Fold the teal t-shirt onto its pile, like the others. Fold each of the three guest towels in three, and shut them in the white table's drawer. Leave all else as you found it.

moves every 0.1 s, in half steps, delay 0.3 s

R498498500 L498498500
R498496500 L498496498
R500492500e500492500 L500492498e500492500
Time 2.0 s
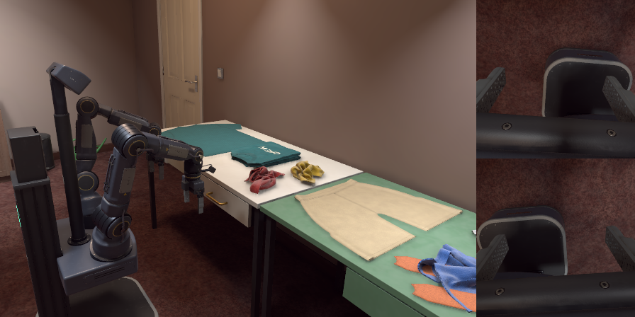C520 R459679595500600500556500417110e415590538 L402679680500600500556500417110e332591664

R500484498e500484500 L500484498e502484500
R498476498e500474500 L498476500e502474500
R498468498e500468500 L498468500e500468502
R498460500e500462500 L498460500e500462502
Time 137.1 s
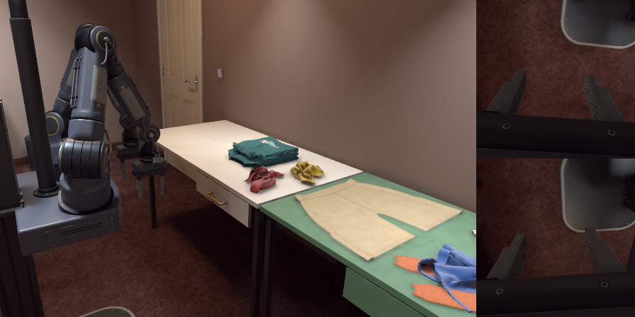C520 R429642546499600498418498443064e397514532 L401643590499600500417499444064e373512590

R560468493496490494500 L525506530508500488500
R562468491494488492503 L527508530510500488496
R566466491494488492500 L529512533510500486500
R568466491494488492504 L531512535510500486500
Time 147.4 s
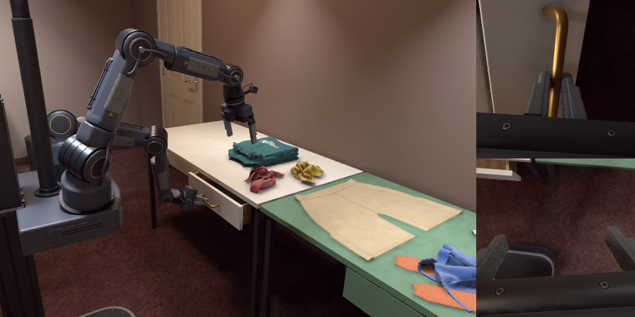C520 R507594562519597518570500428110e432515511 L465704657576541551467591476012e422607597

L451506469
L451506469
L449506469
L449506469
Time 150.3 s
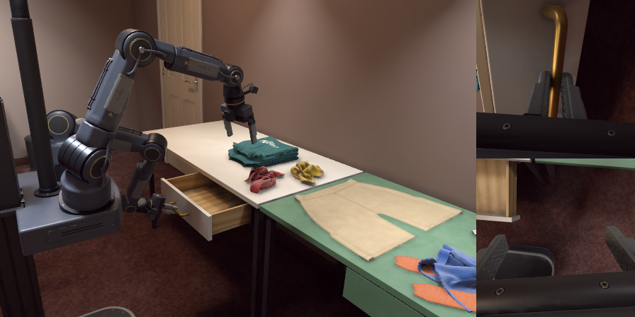C520 R507594561519597518570500428110e432515511 L433704635576540551467592477012e422612588

L468506485e496506508
L468506485e496506508
L468506485e496508508
L468506485e496508508
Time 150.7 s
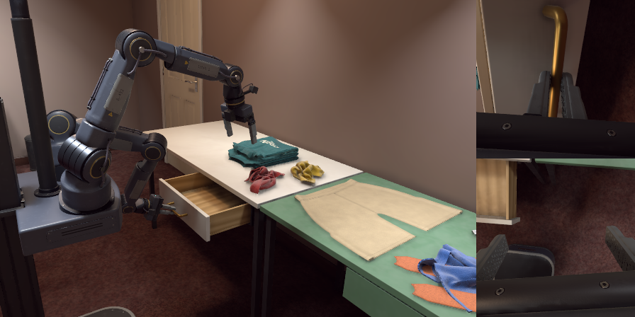C520 R507594561519597518570500428110e432515511 L431704633576540551467592477012e422612591

L468506483e496508508
L468506483e496506508
L470506485e496506508
L470506485e496506508
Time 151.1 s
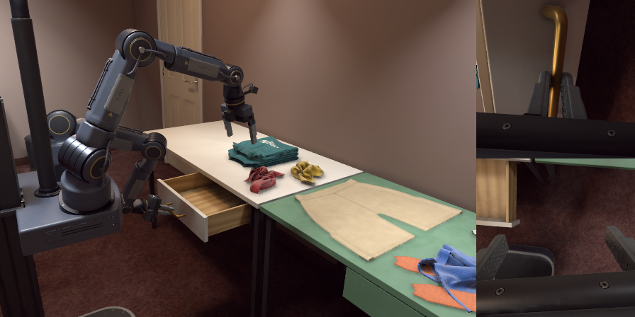C520 R507594561519597518570500428110e432515511 L429704632576540551467592477012e422612592

L468506485e496508508
L468506483e494510510
L468506483e496508508
L468506485e496508506
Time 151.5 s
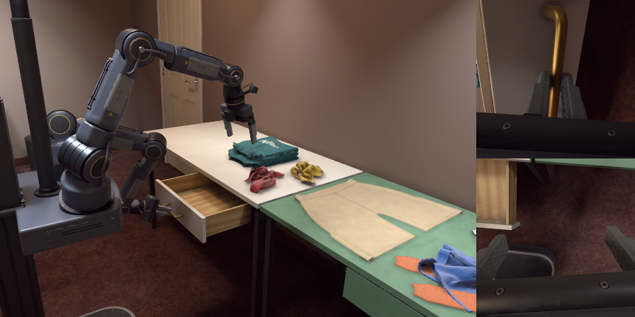C520 R507594561519597518570500428110e432515511 L427704630576540551467592477012e421613595

L468506485e494510508
L468506485e494508510
L468506485e494510510
L468506485e494510508
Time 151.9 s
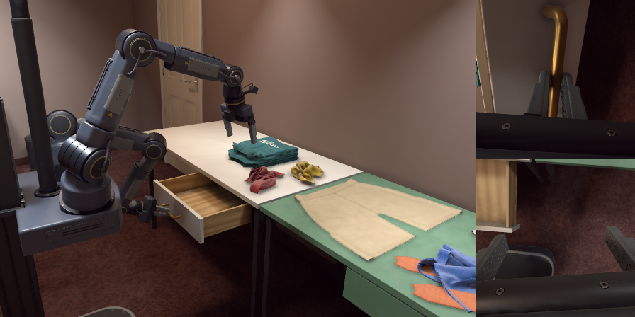C520 R507594561519597518570500428110e432515511 L425704629576540551467592477012e420613597

L468506485e494510508
L468506485e494510506
L468506485
L468506485
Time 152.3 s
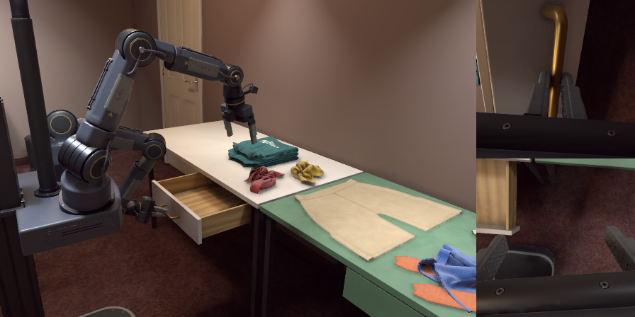C520 R507594561519597518570500428110e432515511 L423704627576540551467592477012e419614599

L468504483
L468504483
L470504485
L470504485
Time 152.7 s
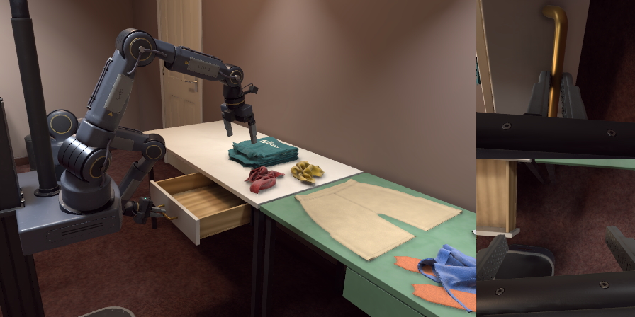C520 R507594561519597518570500428110e432515511 L421704626576540551467592477012e419615599

L468504485
L468504485
L468504485
L468504485
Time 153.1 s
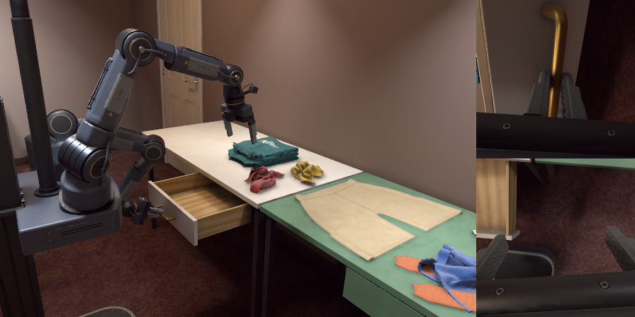C520 R507594561519597518570500428110e432515511 L419704624576540551467591477012e419616599

L468504485
L468504485
L468504485
L468504485
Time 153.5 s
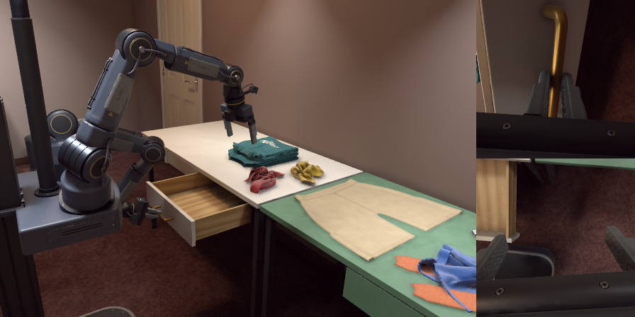C520 R507594561519597518570500428110e432515511 L417704623576540551467591477012e418618598

L470504485
L470504485
L468504485
L468504485
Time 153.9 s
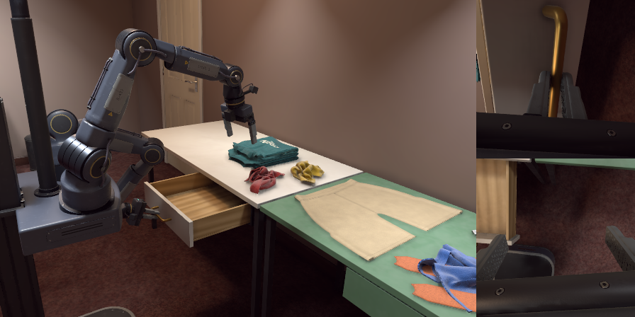C520 R507594561519597518570500428110e432515511 L415704622576540551467591477012e418619598

L468504485
L468504485
L468504485
L470504485
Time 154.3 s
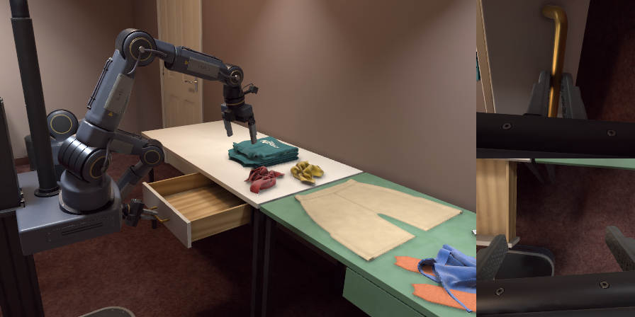C520 R507594561519597518570500428110e432515511 L413704620576540551467592477012e417621597

hold
hold
L478504490498500504510
L480504492
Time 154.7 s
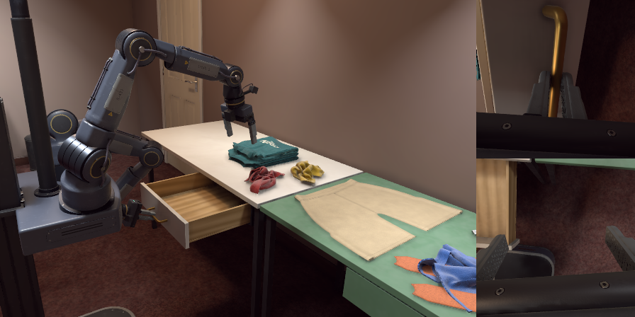C520 R507594561519597518570500428110e432515511 L411704619576540551467592477012e417622597

L482504492498500506516
L482504494
L484504496500498504528
L496500500
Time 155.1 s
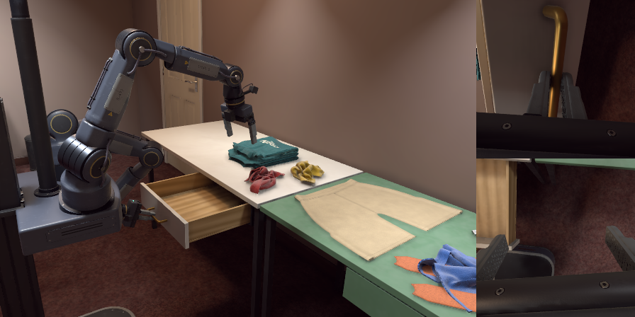C520 R507594561519597518570500428110e432515511 L411704619576540551467591477012e417622597

L502500502
hold
L500500500
hold
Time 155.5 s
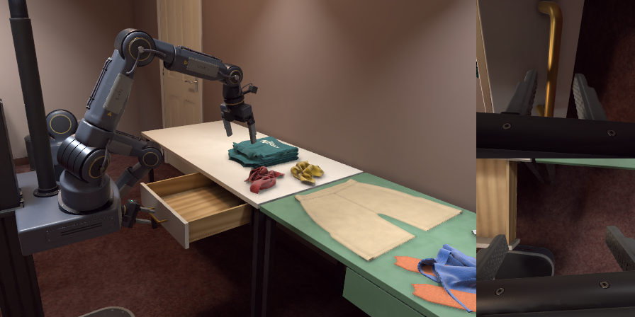C520 R507594561519597518570500428110e432515511 L409704619575542551466591476040e417622597

hold
B499500500
B491500500
B476500500
B460500500
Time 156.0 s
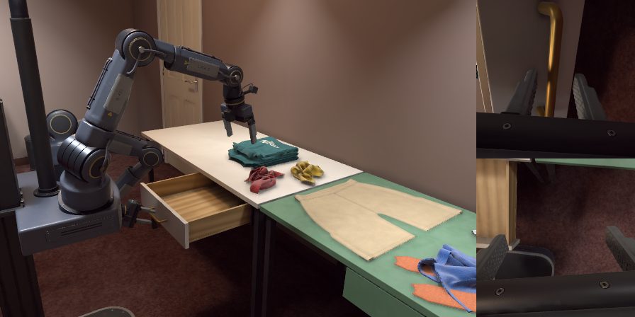C520 R507594561519597518570500428110e432515511 L410704619575542551465591476040e417622597

B452500501
B451500501
B456500500
B467500500
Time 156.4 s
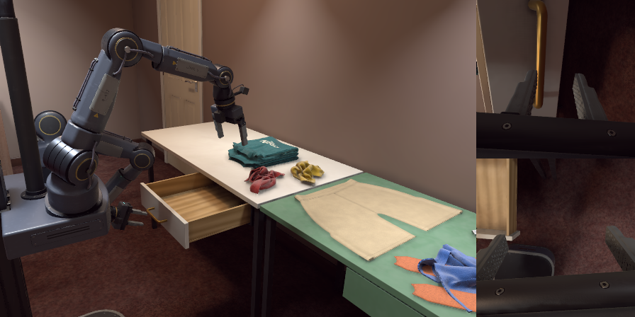C520 R496594555519597518570500428110e423515505 L399704612575542551466591476040e409622592

B483500500
hold
hold
hold
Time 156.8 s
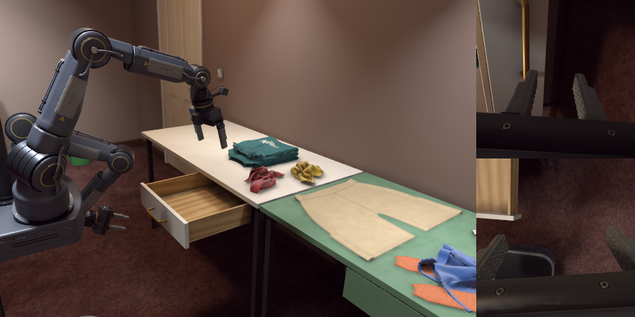C520 R482593545519596518570500428110e408515496 L384704603575542552466591476040e393622582

hold
hold
hold
hold
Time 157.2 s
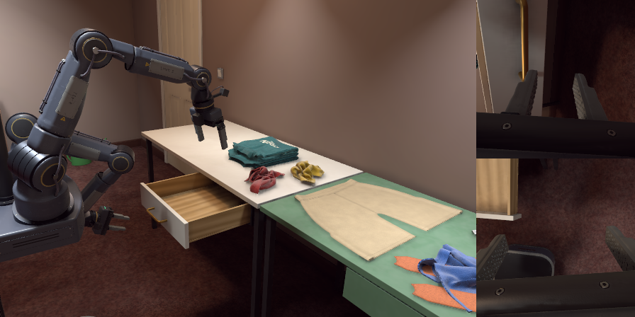C520 R483594546518597518570500428110e407515496 L385704603575542551465591476040e392622581

L510498508496500506500
R496498500 L522494516490500514500
R492498500 L528488519486500518500
R490498500 L528484519486500518500
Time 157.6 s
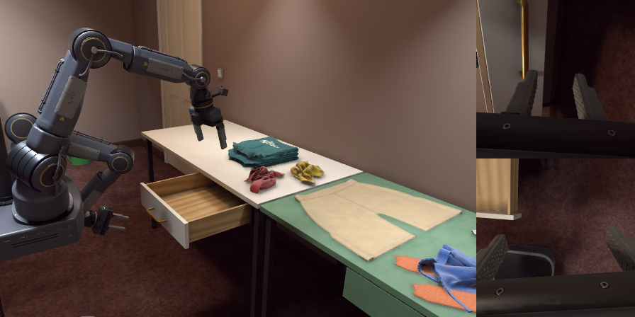C520 R482594546519597518570500428110e407515495 L385704604574544551464590475040e392620581

R488498500 L528480519486500520500
R486500500498500502500 L528472519484500520500
R480504500496502504500 L530460519482498520500
R472510502496504504500 L530448519480496520503
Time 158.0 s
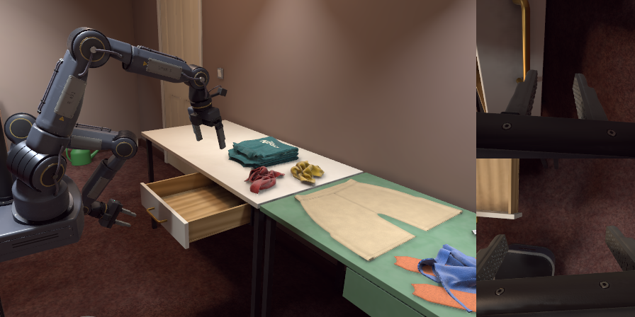C520 R481594546519597518570500428110e406514495 L392701608567559546451581467040e397603583

R462514503496504504500 L530436515480494520500
R456516501496502504500 L528426515480494520504
R456516501494502506500 L524426512478494520500
R458514503494504506500 L518430510478490520500
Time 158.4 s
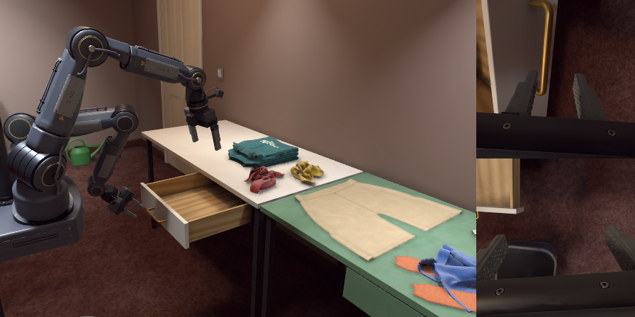C520 R476596546516597515569500427110e405514495 L398693612557572539442569456040e397583586

R458512505496504504500 L512432512480484516500
R456510505496502504500 L508434512482478510500
R456508505496502504500 L506436514482474508500
R458508505498504504500 L504438514482472508500
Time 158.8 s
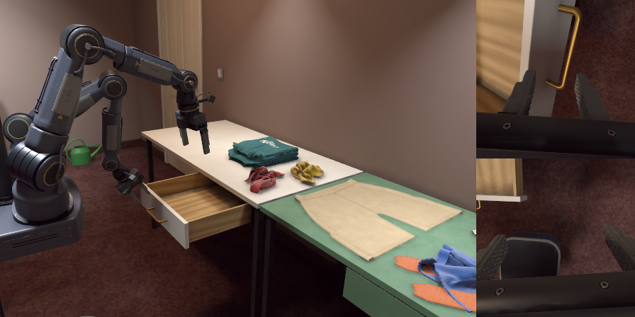C520 R466600547512599511567500425110e401513496 L404675615541586529437550441044e384547588

R458508505498504504500 L502438514482474508500
R458506505496502504500 L500440514482474508500
R456506507496502504500 L498440514480472508500
R456506507498504504500 L496444510480474510500
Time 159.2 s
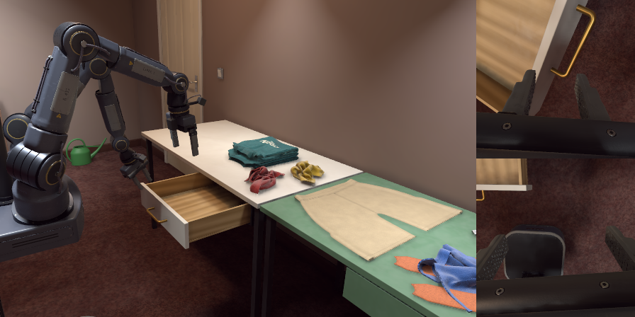C520 R457602549510599508565500424110e398511496 L405661618530592524448537423044e372531589

R458506507498504504500 L494446510482474510500
R458506505496504504500 L494446508482472508503
R460504505 L494448504484472506500
R462504505498502502500 L494450502488472504507e484482478
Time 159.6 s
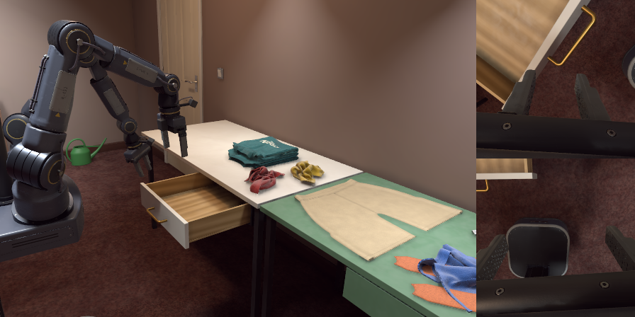C520 R448603550507600506563500422110e395510496 L405648621520597516463522410044e362523588

R464504503498504504500 L494452500490472502500
R466504503 L494454500492470502505
R466504505498502502500 L494456502494470502500
R466504505498504502500 L492458500494472502504
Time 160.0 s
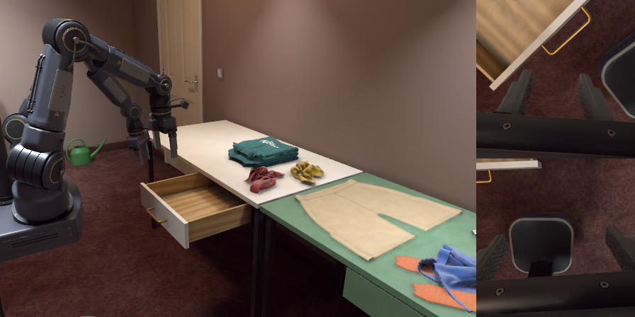C520 R440605552505600504561500421110e392510496 L404637621514599509483511402051e357519585

R468504503498504504500 L490460500494472500500
R470502503 L492464498496472500504
R472502502498502502500 L492466496496474500500
R474502502498502502500 L492468496494476500503
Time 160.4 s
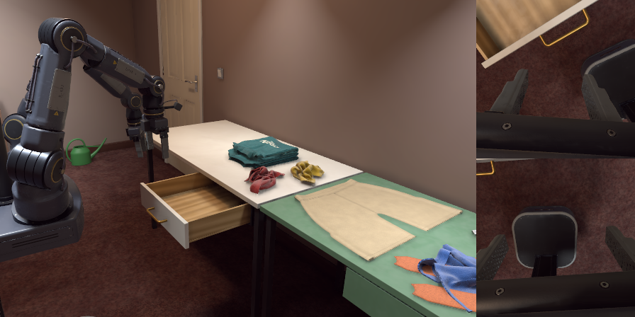C520 R433606553503600502559500419110e390509497 L402628622511599507506506400060e353515581

R474502502498502502500 L490470496494476502500
R476500502498502502500 L490472496496478502503
R478500500500502502500 L490474496496478500500
R482500500500502502500 L492478494496482500500
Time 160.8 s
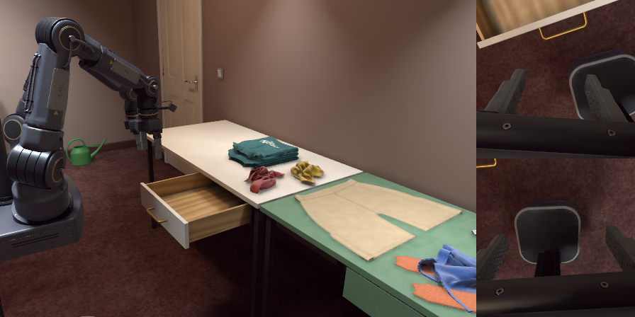C520 R427607554501600501558500418110e388509497 L401621621509599505525502403067e350513578

R488500500 L494486496498488500500
hold
hold
hold
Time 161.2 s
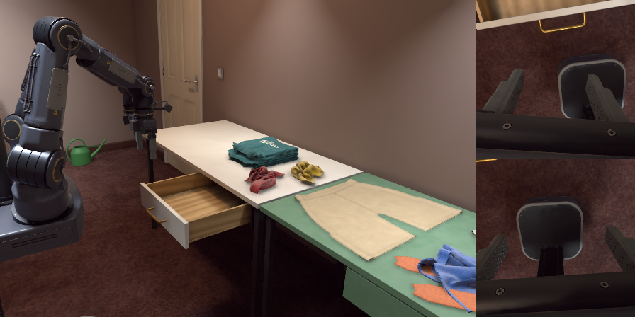C520 R424607554500600500557500418110e387509497 L399617621508600503538500407070e347512576

hold
hold
L498500496
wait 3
B502500500
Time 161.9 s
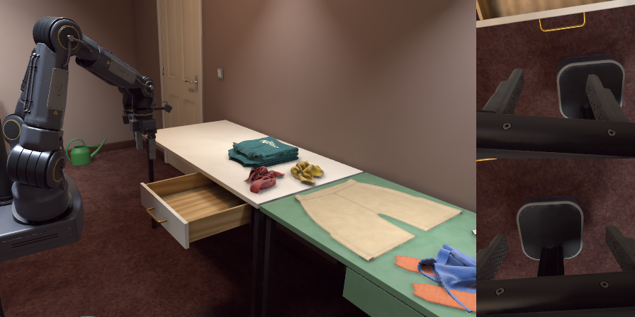C520 R424607554500600500557500418110e387509497 L399617621508600503538500407070e347512576

B507501500
B515503500
B524504501
B533505501
B539506501
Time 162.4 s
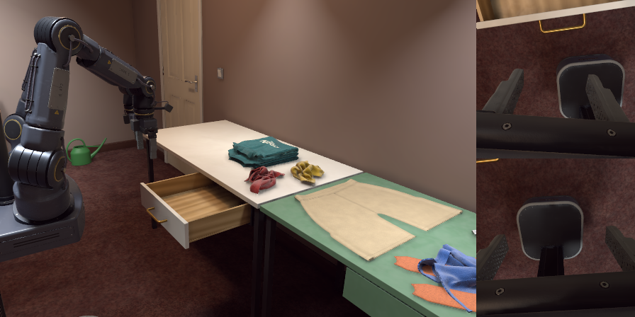C520 R426607556500600500557500418110e389509499 L401617622508600504538500407070e350512578

B546507501
B552508502
B556508502
B561509501
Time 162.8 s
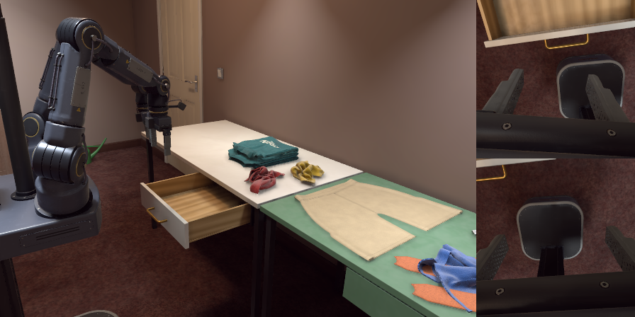C520 R438607568500600500557500418110e402509511 L414617634508600504538500408070e363512589

B565510501
B566510502
B567510502
B569511502
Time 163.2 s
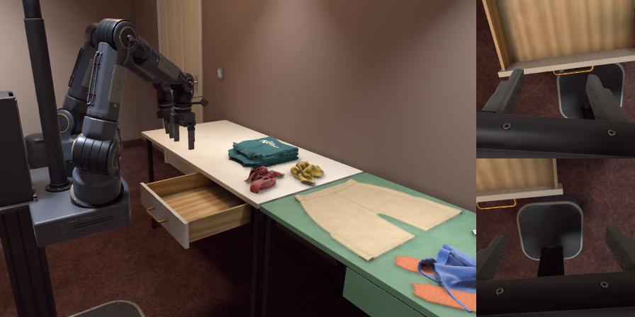C520 R456607584500600500557500418110e417509524 L431617650508600504538500408070e377512602

B569511502
B567510502
L498498498 B565510502
B562509502
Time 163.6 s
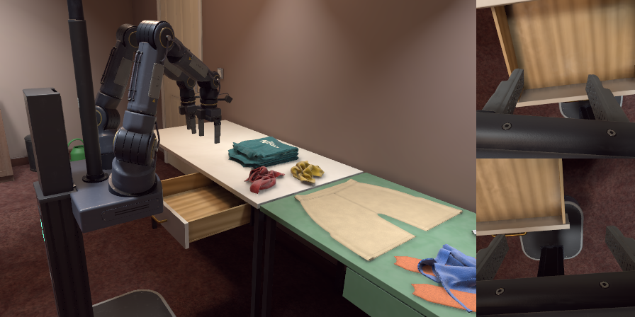C520 R481607608500600500558500418110e445509550 L455617673508600503539500408070e404512628

B555508501
B550508501
B546507501
B539506501
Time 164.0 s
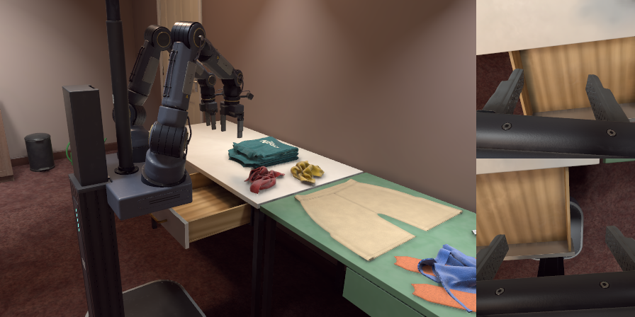C520 R501607627500600500558500419110e465509568 L476617692508600503540500408070e424512646

B532505501
B524504501
B516502501
B507501500
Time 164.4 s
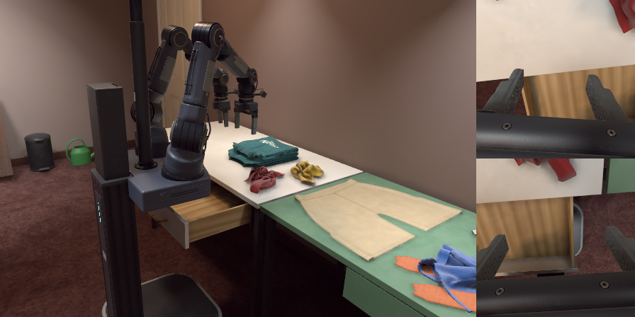C520 R514607639500600500558500419110e478509580 L488617704508600503540500408070e437512658

hold
hold
hold
hold
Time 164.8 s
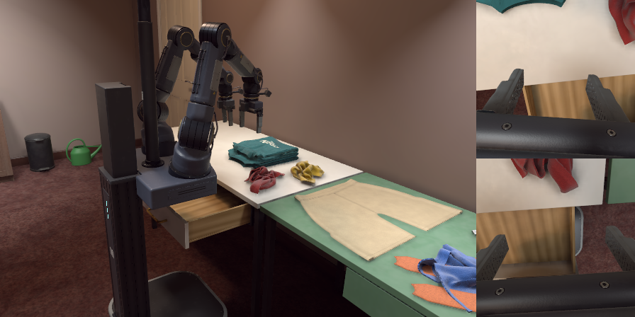C520 R517607642500600500559500419110e482509583 L491617707508600504540500408070e440512661

L534506509500498500495
R498498498 L566512519502498498488
L582518525502498496500
L586522526502496496480
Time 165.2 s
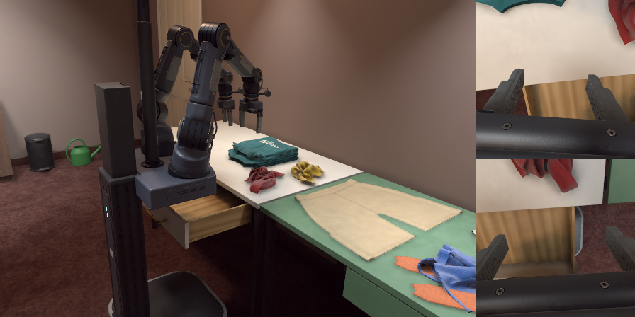C520 R517607642500600500559500419110e482509584 L494617708508600504541500409070e443513662

L584530526502496496500
L580536525502496496492
L576544523502496496500
L570550521502496496492e560562515
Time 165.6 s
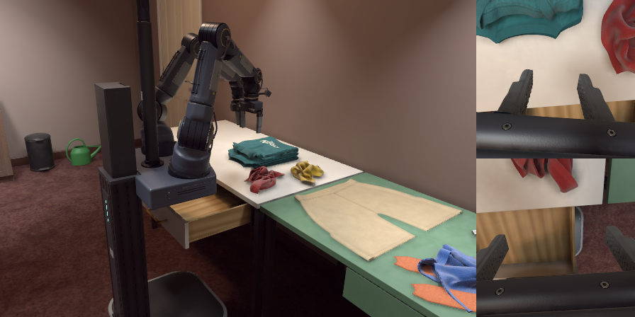C520 R517607642500600500559500419110e482509583 L513623714510599505543500410050e458523665

L560552517502496496500e552560513
L548554513502496494492e542556515
L536556509502496494500
L526558508502496496496
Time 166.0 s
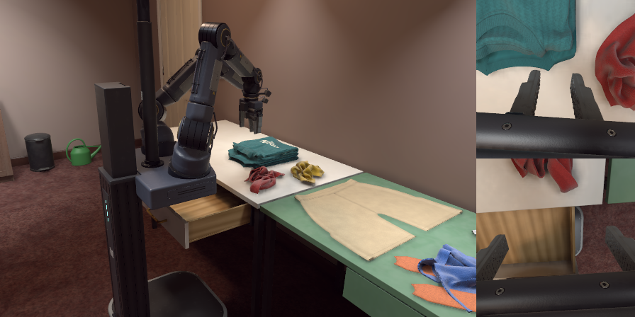C520 R517607642500600500559500419110e482509583 L527632718511599506545500411034e469533668

L516558502502496496500
L506556500
L500554498502498498500
L498552496
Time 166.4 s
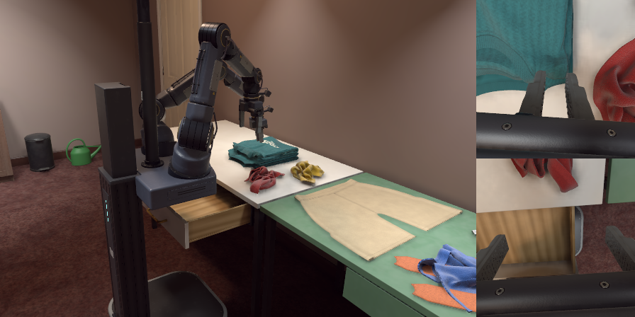C520 R517607642500600500559500419110e481509583 L535647720514599508548500412022e477546672

L498532496
hold
hold
hold
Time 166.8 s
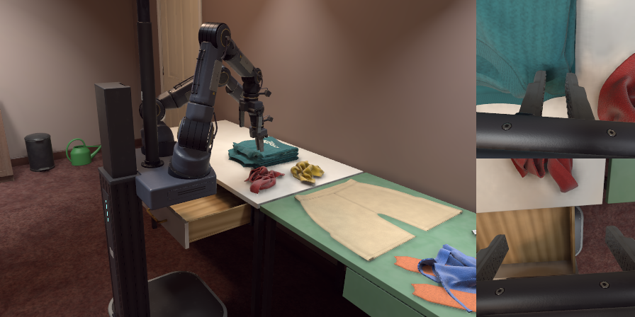C520 R517607642500600500559500419110e481509583 L535657720515599508549500413022e480551673

hold
L496506498
L494514496
L492518494
L492516492
L490516492
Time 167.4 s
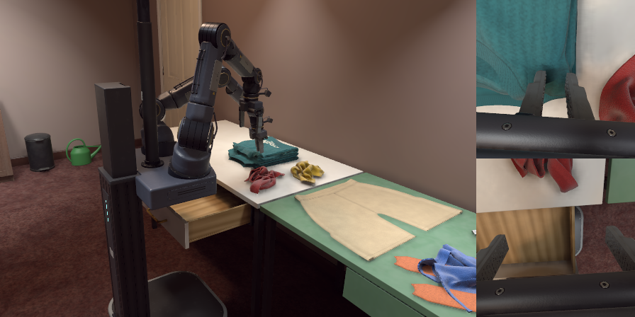C520 R517607641500600500559500419110e481509583 L535659720515598509549500413022e480552673

L490512490
L488512490
L486510488
L484508488
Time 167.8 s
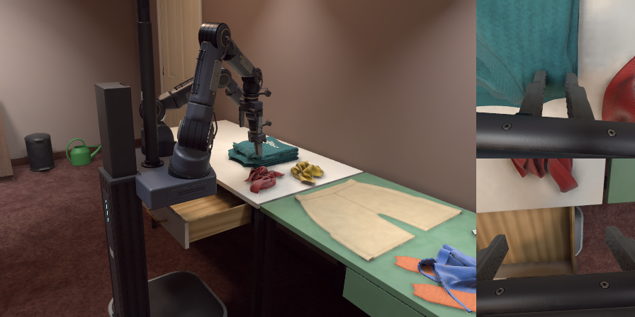C520 R517607642500600500559500419110e481509583 L533663718515599508549500413022e481553673

L484504486
L484500488
L486496490
L488486490
